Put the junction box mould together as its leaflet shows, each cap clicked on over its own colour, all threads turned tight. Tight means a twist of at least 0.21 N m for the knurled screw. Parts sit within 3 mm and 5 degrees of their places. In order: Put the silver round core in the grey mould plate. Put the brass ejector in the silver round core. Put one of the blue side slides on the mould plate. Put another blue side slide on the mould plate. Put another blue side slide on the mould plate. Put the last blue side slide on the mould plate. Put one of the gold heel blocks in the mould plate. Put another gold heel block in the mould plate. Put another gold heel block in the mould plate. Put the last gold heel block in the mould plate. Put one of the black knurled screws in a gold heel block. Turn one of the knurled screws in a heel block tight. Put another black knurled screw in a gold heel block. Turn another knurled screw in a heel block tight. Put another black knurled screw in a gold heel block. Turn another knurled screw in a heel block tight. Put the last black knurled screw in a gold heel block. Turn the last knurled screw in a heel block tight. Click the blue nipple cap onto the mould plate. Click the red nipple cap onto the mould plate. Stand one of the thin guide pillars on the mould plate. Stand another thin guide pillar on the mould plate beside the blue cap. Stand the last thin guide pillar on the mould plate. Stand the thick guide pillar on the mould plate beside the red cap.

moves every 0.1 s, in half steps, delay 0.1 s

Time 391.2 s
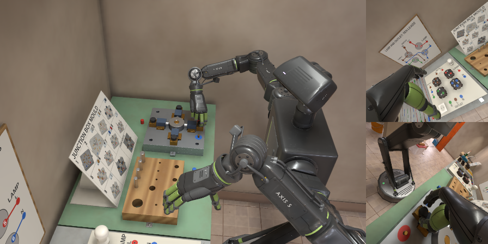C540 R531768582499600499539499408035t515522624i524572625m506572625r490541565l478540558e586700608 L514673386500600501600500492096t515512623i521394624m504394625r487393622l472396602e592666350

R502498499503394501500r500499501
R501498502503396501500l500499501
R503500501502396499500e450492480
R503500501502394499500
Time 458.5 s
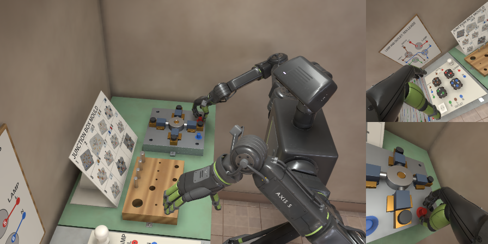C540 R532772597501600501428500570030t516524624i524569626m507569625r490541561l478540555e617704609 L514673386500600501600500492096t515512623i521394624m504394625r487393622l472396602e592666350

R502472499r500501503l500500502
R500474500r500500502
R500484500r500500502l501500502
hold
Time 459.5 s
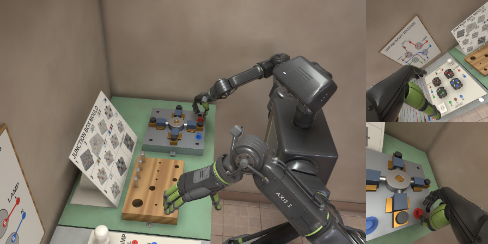C540 R532767597501600501428500570030t516524625i524569625m507569625r490540566l478539560e619704609 L515673386500600501600500492096t515512623i521394624m504394625r487393622l472396602e592666350

hold
hold
R494472494
R485448481
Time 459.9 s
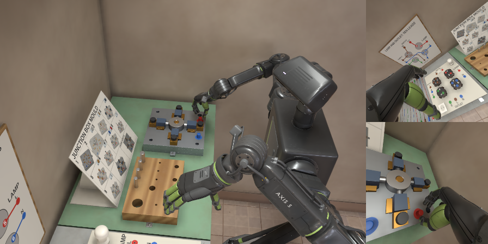C540 R532767597501600501429501570030t516524625i524569625m507569625r490540566l478539560e618704609 L515673386500600501600500492096t515512623i521394624m504394625r487393622l472396602e592666350

R462454448500496500500
R437472416500494500500
R421484400
R417488397500496500500e354464486
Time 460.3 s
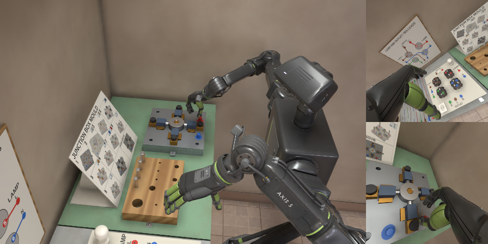C540 R519758581501600501427500568030t516524625i524570625m507569625r490540566l478539560e598699610 L515673386500600501600500492096t515512623i521394624m504394625r487393622l472396602e592666350

R419490396500494500500e358464472
R422490397500494500500e364470457
R423492396500494500500e370476444
R423492396500494500500
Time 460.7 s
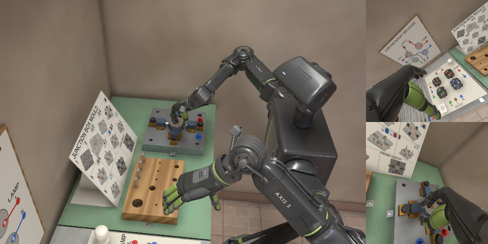C540 R504757562501600500424501565030t516524625i524570625m507569625r490540566l478539560e575694604 L514673386500600501600500492096t515512623i521394624m504394625r487393622l472396602e592666350

R422494397498494501500
R422498397499494503500
R422500397499494503500
R424500398499494503500
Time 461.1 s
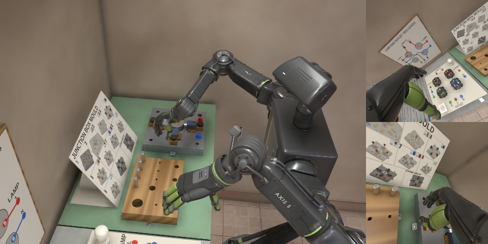C540 R484756537501600500421501561030t516524625i524570625m507569625r490540566l478539560e546691583 L514673386500600501600500492096t515512623i521394624m504394625r487393622l472396602e592666350

R427498403499494503500
R433500409499494503500
R446500429
R464504452
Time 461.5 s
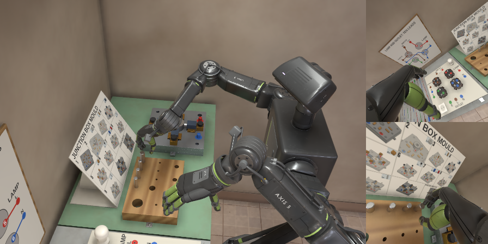C540 R470757518501600500419500559030t516524625i524570625m507569625r490540566l478539560e535693568 L514673385500600501600500492096t515512623i521394624m504394625r487393622l472396602e592666350

R478506473498498501500
R488510486
R495510496
R500508500501500502500
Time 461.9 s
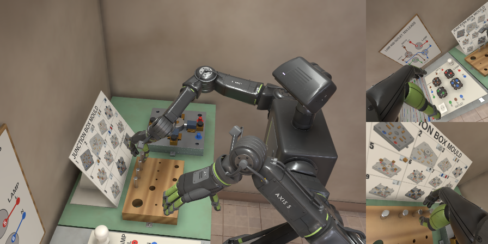C540 R465759513501600499418501558030t516524625i524570625m507569625r490540566l478539560e530695559 L514673386500600501600500492096t515512623i521394624m504394625r487393622l472396602e592666350

hold
hold
hold
hold
hold
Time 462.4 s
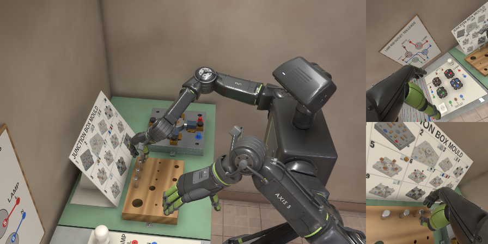C540 R465760513500600500418500558030t516524625i524570625m507569625r490540566l478539560e530695559 L514673386500600501600500492096t515512623i521394624m504394625r487393622l472396602e592666350

hold
hold
R504498503
R505496504
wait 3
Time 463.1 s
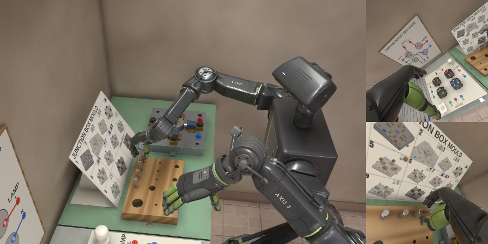C540 R466760513500600500418500558030t516524625i524570625m507569625r490540566l478539560e531695560 L514673386500600501600500492096t515512623i521394624m504394625r487393622l472396602e592666350

R501512502
R499524503
R501528502
R501528502
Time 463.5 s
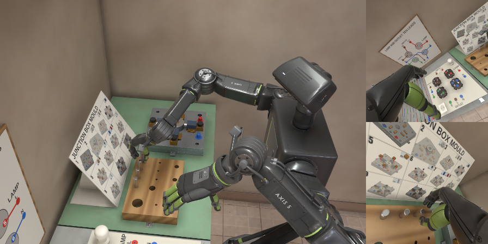C540 R465764513500600500418500558030t516524625i524570625m507569625r490540566l478539560e530697559 L514673386500600501600500492096t515512623i521394624m504394625r487393622l472396602e592666350

R503530501
R504526503
R504516503
hold
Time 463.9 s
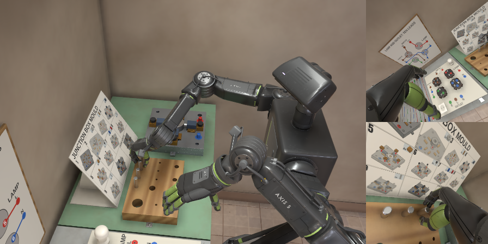C540 R466770513500600500418500558030t516524625i524570625m507569625r490540566l478539560e530700559 L514673386500600501600500492096t515512623i521394624m504394625r487393622l472396602e592666350

R501498502
hold
Rt499506500i500495500m500495500
hold
R501498502500498500500t500506500i500494500m500494500
Rt500505500i500494500m500494500
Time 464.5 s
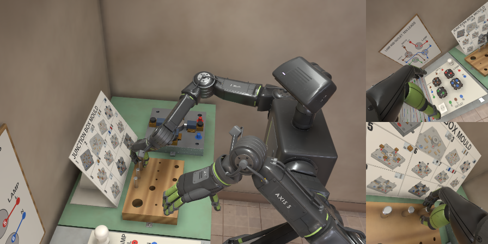C540 R466770513500600500418500558022t515529625i524566626m507566626r490540566l478539560e530700559 L514673386500600501600500492096t515512623i521394624m504394625r487393622l472396602e592666350

Rt500505500i500494500m500494500
Rt500506500i500494500m500494500
Rt500506500i500494500m500494500
Rt500504499i500498499m500498499
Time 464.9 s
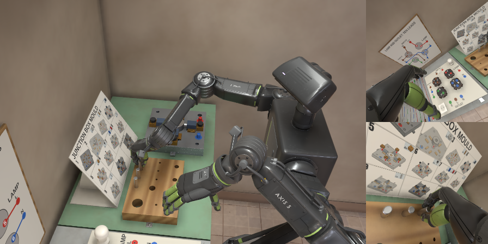C540 R465770513500600500418500557011t515533625i524559626m507559626r490540566l478539560e530700559 L514673386500600501600500492096t515512623i521394624m504394625r487393622l472396602e592666350

Rt501510496i499496498m499497497r500500499l501500499
Rt501515494i498494497m499495496r500500497l501500497
Rt501516494i498493497m499493497
Ri498492497r500500497l501500497
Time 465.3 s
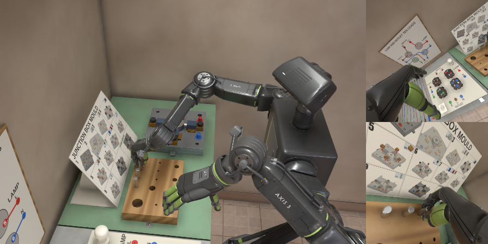C540 R465770513500600500418500557008t515536624i524559625m506558625r490540564l479540558e530700559 L514673386500600501600500492096t515512623i521394624m504394625r487393622l472396602e592666350

Rr500500497
Rl501500498
Rr500500497l500500498
R503494501
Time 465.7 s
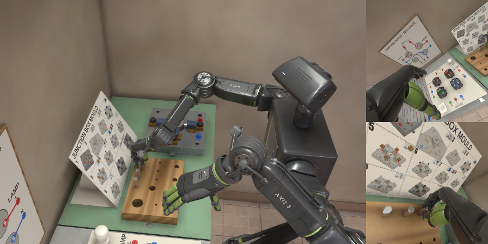C540 R465770513500600500418500557007t515536624i523559625m506558625r490540560l479540555e530700559 L514673386500600501600500492096t515512623i521394624m504394625r487393622l472396602e592666350

R503480501r500501497l500500498
R503464501
R504454503t502514495r500501498l500501498
R504454503
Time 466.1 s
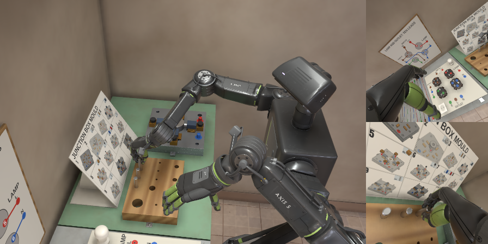C540 R466764513500600500418500557007t515536624i523559625m506558625r490540558l479540552e530697559 L514673386500600501600500492096t515512623i521394624m504394625r487393622l472396602e592666350

R501452502
R501450502r500501499l500501499
R502434503
R504420507
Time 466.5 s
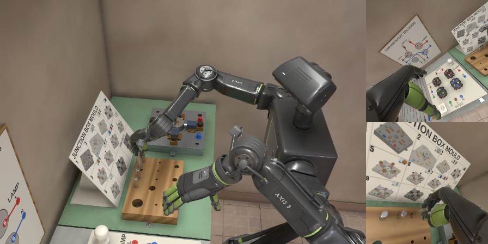C540 R465753513500600500418500557007t515536624i523559625m506558625r490541556l478541551e531691560 L514673386500600501600500492096t515512623i521394624m504394625r487393622l472396602e592666350

R506420531r499502499
R510434563
R514460598
R516484622
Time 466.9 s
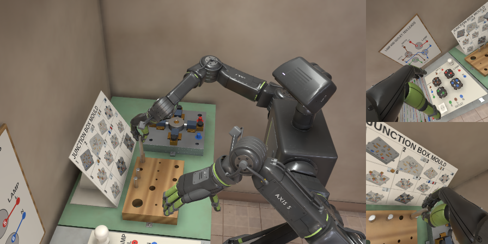C540 R467739525500600500418500557007t515536624i523559625m506558625r490543556l478542551e537685570 L514673385500600501600500492096t515512623i521394624m504394625r487393622l472396602e592666350

R516496631
R515496629e561502576
R516494626e564502569
R518496625t501513496e565506562
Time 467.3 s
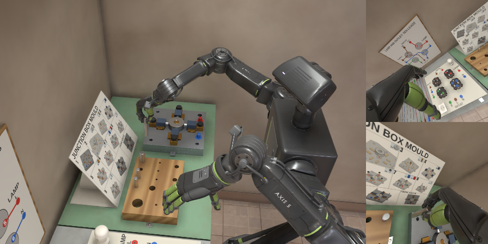C540 R470739550500600500418500557007t515536624i523559625m506558625r490543556l478542551e547686584 L514673386500600501600500492096t515512623i521394624m504394625r487393622l472396602e592666350

R519500627
R517502628
R515504629498500501500
R515506629
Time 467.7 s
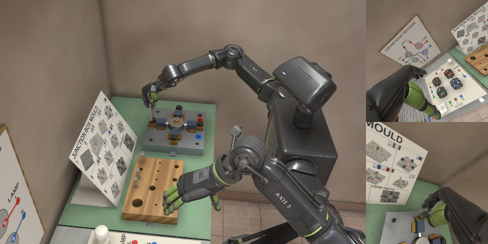C540 R474740581500600500418500557007t515536624i523558625m506557625r490543556l478542551e564689598 L514673386500600501600500492096t515512623i521394624m504394625r487393622l472396602e592666350

R516506626
R517508624500498500500
R515520613
R513532593
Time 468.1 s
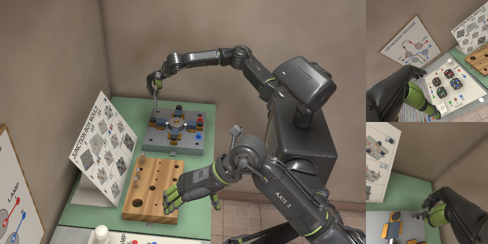C540 R477743607501600499417501556007t515536624i523558625m506557625r490543556l478542551e573693603 L514673386500600501600500492096t515512623i521394624m504394625r487393622l472396602e592666350

R508544555
R504546519
R502536499
R503524496e502498499
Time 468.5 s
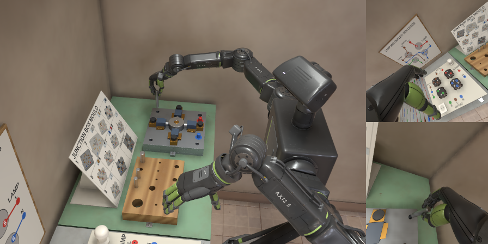C540 R478753615501600499417501556007t515536624i523558625m506557625r490543556l478542551e574697604 L514673386500600501600500492096t515512623i521394624m504394625r487393622l472396602e592666350

R503512496e497498499
R502506499e497502499
hold
hold
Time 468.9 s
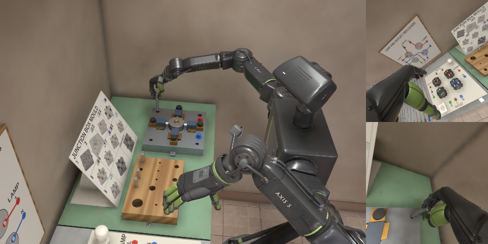C540 R478756615501600500417501556007t515536624i523558625m506557625r490543556l478542551e574696604 L514673386500600501600500492096t515512623i521394624m504394625r487393622l472396602e592666350

hold
hold
hold
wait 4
R503496496
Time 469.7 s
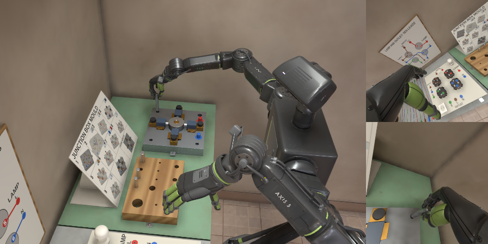C540 R478756614500600500417501556007t515536624i523558625m506557625r490543556l478542551e574696604 L514673386500600501600500492096t515512623i521394624m504394625r487393622l472396602e592666350

hold
hold
R502496499
hold
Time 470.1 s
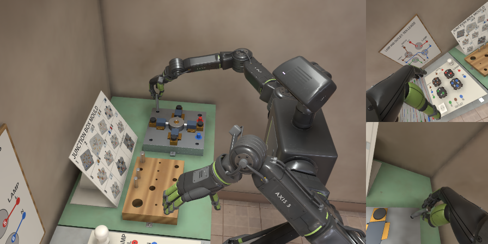C540 R478756614500600500417501556007t515536624i523558625m506557625r490543556l478542551e574696604 L514673386500600501600500492096t515512623i521394624m504394625r487393622l472396602e592666350

R502498499501500502500
R503502498504500503500
R508506498507500505500
R507506496
R505504497504500503500
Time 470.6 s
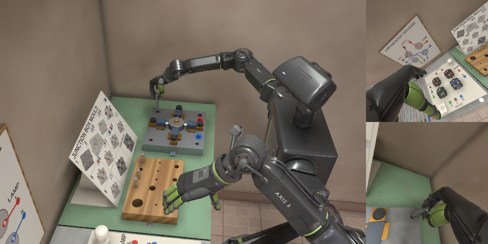C540 R478757614498600502417497556007t515536624i523558625m506557625r490543556l478542551e575697604 L514673386500600501600500492096t515512623i521394624m504394625r487393622l472396602e592666350

hold
hold
Rt500514495i499491497
hold
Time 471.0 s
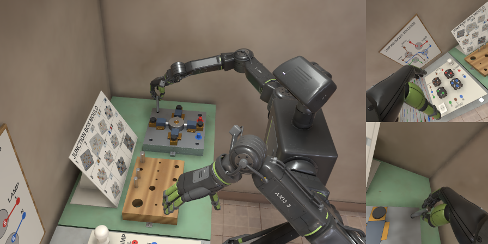C540 R478758614497600504417496556007t514536624i523558625m506557625r490543556l478542551e575697605 L514673386500600501600500492096t515512623i521394624m504394625r487393622l472396602e592666350

R502496499501500502500
hold
hold
R503500501
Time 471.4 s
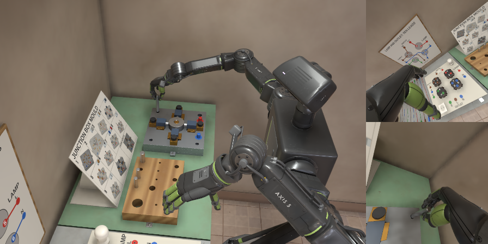C540 R478758614497600504417495556007t513536624i524557625m506558625r490543556l478542551e576697605 L514673386500600501600500492096t515512623i521394624m504394625r487393622l472396602e592666350

R503502501502502499500
R502502499
R501502497500500500500t503514496
R503504498
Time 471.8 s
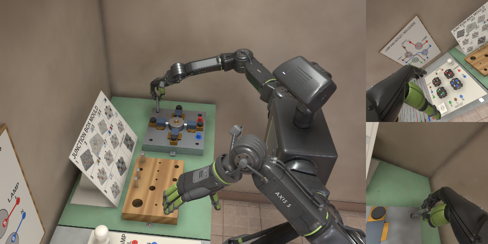C540 R478759614497600505418495557007t513536624i524557625m506558625r490543556l478542551e575698604 L514673386500600501600500492096t515512623i521394624m504394625r487393622l472396602e592666350

R504502500
R502500499
hold
hold
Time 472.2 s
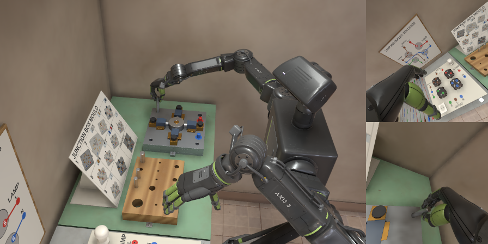C540 R479760614497600505418495557007t514536624i524557625m506558625r490543556l478542551e575698605 L514673386500600501600500492096t515512623i521394624m504394625r487393622l472396602e592666350

hold
R502508499
R502520499
R503526501
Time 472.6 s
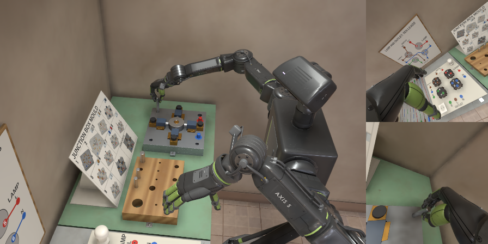C540 R478761614497600505418495557007t514536624i524557625m506558625r490543556l478542551e575698604 L514673386500600501600500492096t515512623i521394624m504394625r487393622l472396602e592666350

R503524501
R502518499
R502512499
hold
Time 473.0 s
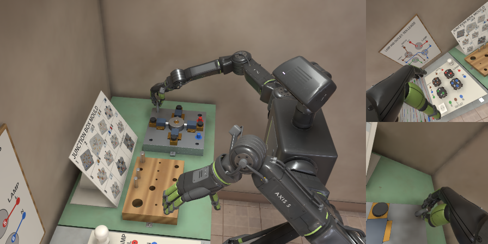C540 R478767614497600505418495557007t514536624i524557625m506558625r490543556l478542551e574700604 L514673386500600501600500492096t515512623i521394624m504394625r487393622l472396602e592666350

hold
hold
Rt503511497i498494498m500495498
Rt501504499i499498499m500498499
Rt500499500i500501500m500501500
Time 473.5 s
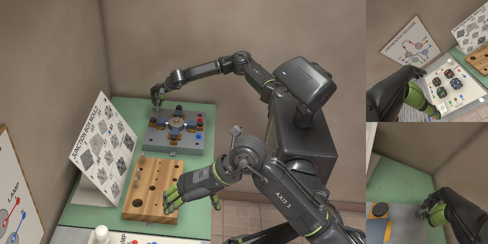C540 R478767614497600505418495557008t514535625i524558625m506558625r490543556l478542551e574700604 L514673386500600501600500492096t515512623i521394624m504394625r487393622l472396602e592666350

Rt500497500i500503500m500503500
Rt500495500i500505500m500505500
R502496499t501490500i500511500m500511500r500498504l501499504
R502478499t501492500i500508500m500508500r500499504l500499503
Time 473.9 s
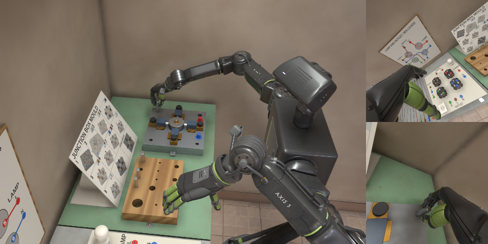C540 R478767614497600505418495557016t514531625i524562625m506562625r490543556l478541551e574700604 L514673386500600501600500492096t515512623i521394624m504394625r487393622l472396602e592666350

R502462499t501496500r500498507l501498506
R503454501m501500500r500500504l500500503
R502456499r500500503l500500503
R502472499r500500502l501499502
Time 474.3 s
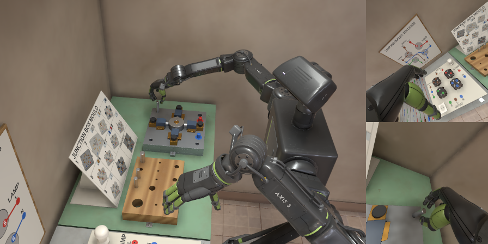C540 R479760614497600505418495557028t515525625i524569625m506568625r490541563l478540557e575699604 L514673386500600501600500492096t515512623i521394624m504394625r487393622l472396602e592666350

Rr500500502l501499502
hold
Rr500500501l500500501
R503494496t500499500m500501500r500499501
R501482481500502500500
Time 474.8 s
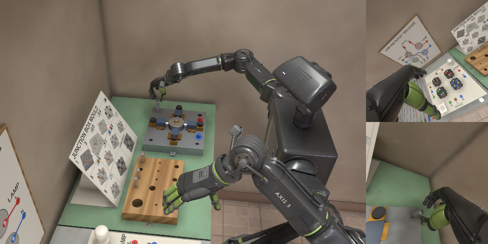C540 R479758614497600505418495557028t515525625i524569625m507568625r490541565l479539559e575698605 L514673386500600501600500492096t515512623i521394624m504394625r487393622l472396602e592666350

R498470460500506500500
R493476426500510500500
R488488397499514498500e456482479
R486494382499516498500
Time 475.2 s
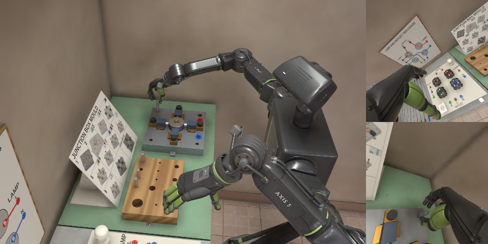C540 R477754599498600504422496562030t515524625i524569625m507569625r490540566l478539560e570695602 L514673386500600501600500492096t515512623i521394624m504394625r487393622l472396602e592666350

R486494377499516498500
R489496378497516499500
R489496378497516499500
R490498380499518498500
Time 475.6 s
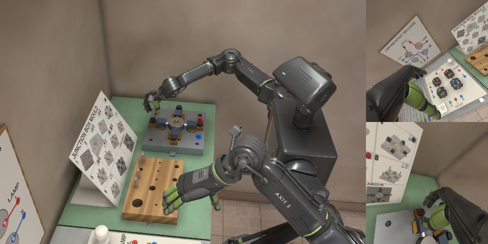C540 R473753573498600503430497571030t515524625i524569625m507569625r490540566l478539560e556693594 L514673386500600501600500492096t515512623i521394624m504394625r487393622l472396602e592666350

R487500379499518498500
R487502379497516499500
R487502379497516499500
R488504381497516499500
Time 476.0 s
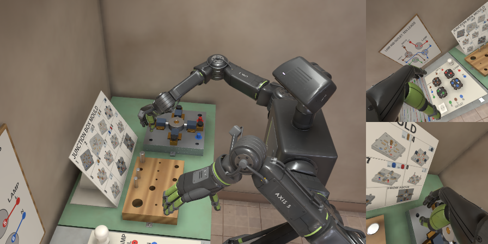C540 R470754546500600502440498580030t515524625i524569625m507569625r490540566l478539560e541693577 L514673386500600501600500492096t515512623i521394624m504394625r487393622l472396602e592666350

R488506381498516501500
R488508381498516501500
R489506382497516499500
R489506391497514499500
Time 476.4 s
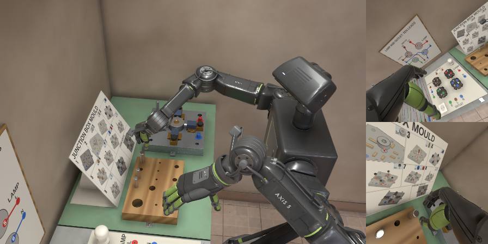C540 R467756520500600501450499587030t515524625i524569625m507569625r490540566l478539560e529696555 L514673385500600501600500492096t515512623i521394624m504394625r487393622l472396602e592666350

R490506405498514501500
R494506428498510501500
R497506449498506501500
R499508473500504500500
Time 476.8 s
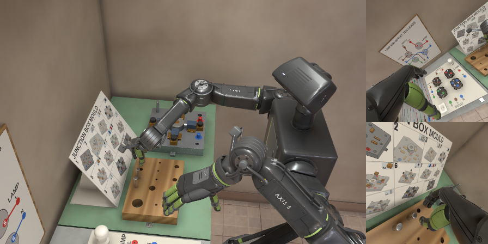C540 R465757504500600500457500590030t515524625i524569625m507569625r490540566l478539560e526698541 L514673385500600501600500492096t515512623i521394624m504394625r487393622l472396602e592666350

R501510486500502500500
R502510495
R502508499
hold
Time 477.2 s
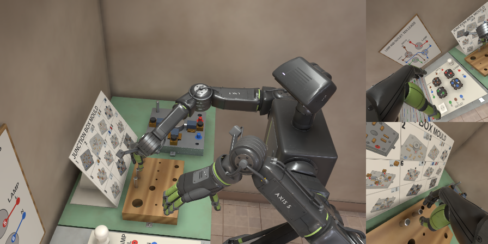C540 R465760501501600500458500591030t515524625i524569625m507569625r490540566l478539560e525700535 L514673386500600501600500492096t515512623i521394624m504394625r487393622l472396602e592666350

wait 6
R502498503
hold
R502498503
hold
hold
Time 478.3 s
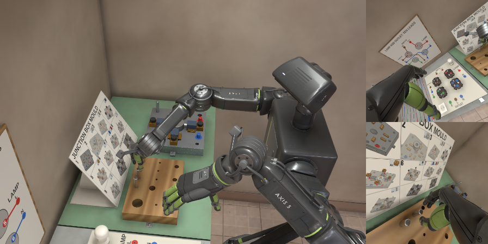C540 R465760501500600500458500591030t515524625i524569625m507569625r490540566l478539560e525700535 L514673386500600501600500492096t515512623i521394624m504394625r487393622l472396602e592666350

R501510502
R499522503501500502500
R499528503
R501528502
